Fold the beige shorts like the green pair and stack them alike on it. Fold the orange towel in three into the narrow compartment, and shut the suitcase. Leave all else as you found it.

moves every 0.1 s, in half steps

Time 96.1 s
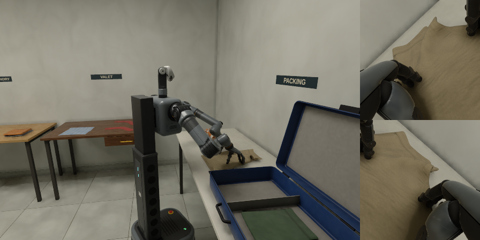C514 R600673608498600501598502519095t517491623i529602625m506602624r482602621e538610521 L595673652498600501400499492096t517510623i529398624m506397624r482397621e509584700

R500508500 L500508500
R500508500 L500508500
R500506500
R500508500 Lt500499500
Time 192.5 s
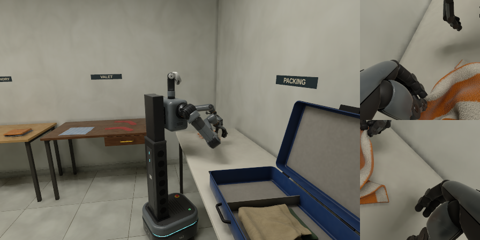C514 R594659715499600503593500537045t516516624i526577625m506578625r485578621e560635617 L600652776499600500420499560000t518455620i525440625m506440625r487448621e494607784

L491466513500490502500
L493466512500490500500
L491466515500490500500
L489466515500490500500e483484515
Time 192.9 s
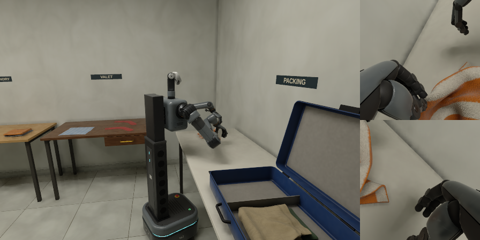C514 R594659715499600503593500537045t516516624i526577625m506578625r485578621e560635617 L598644779499600500415499553000t518455620i525440625m506440625r487448621e491605786

L487466516500488500500e481482515
L487468516500488500500
L488468518500488500500
L487468520500486500500m500514494
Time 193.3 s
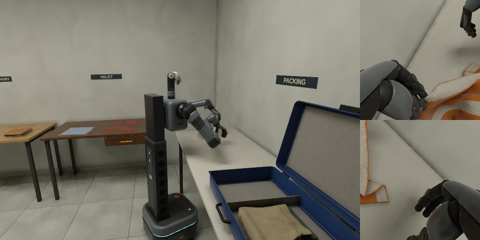C514 R594659715499600503593500537045t516516624i526577625m506578625r485578621e560634617 L596637782499600500411499545000t518455620i525440625m506440625r487448621e488601789

L487468522500486500500
L487472520500486500500
L488472519500486500500r500501500
L488474518500488500500
